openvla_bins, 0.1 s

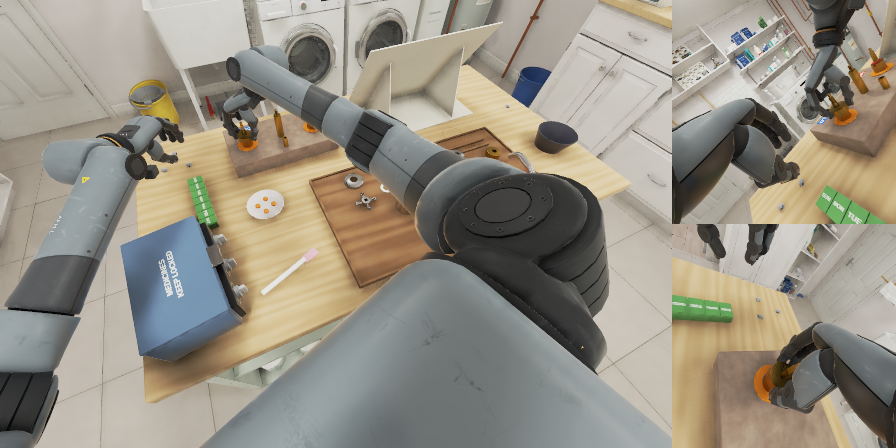R -259 -255 771, -2 58 81, -96 -23 15, 33, tips 16 22 124, 26 72 125, 6 71 124, -13 40 64. L -389 -183 650, 4 10 99, -8 99 -10, 32, tips 17 -23 124, 26 -71 125, 6 -71 124, -15 -71 121. Base. Head -40 57. Camera 589, 0 -55 -83

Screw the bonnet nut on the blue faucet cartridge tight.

128 128 128 127 149 158 49 128 128 128 128 128 128 128 127 128 128 128 128 128 128 128 128 128 128 84 128 128 128 128 128 128 128 128 128 128 128 128 128 128 128 128 128
